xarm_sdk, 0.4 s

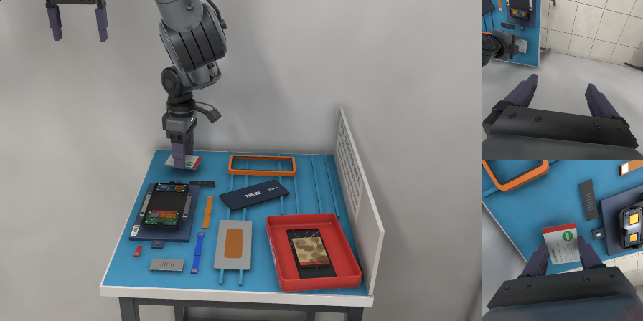R 372 -291 38, 0 0 -100, -99 17 0, 57. L 387 -65 340, 0 0 -100, 0 100 0, 94. Base. Camera -737 -472 655, 87 3 -49, 4 -100 2
right.set_servo_cartesian([371.8, -290.6, 37.9, -179.9, 0.0, -99.9])
right.set_gripper_position(516)
left.set_servo_cartesian([387.2, -64.9, 339.8, -180.0, 0.0, 180.0])
left.set_gripper_position(850)
base.move(0.0, 0.0, 0.0)

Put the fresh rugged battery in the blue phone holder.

right.set_servo_cartesian([305.7, -285.9, 58.1, -179.9, 0.2, -128.6])
right.set_gripper_position(472)
left.set_servo_cartesian([387.0, -65.0, 339.4, -180.0, 0.0, 180.0])
base.move(-0.1, 0.0, 0.0)
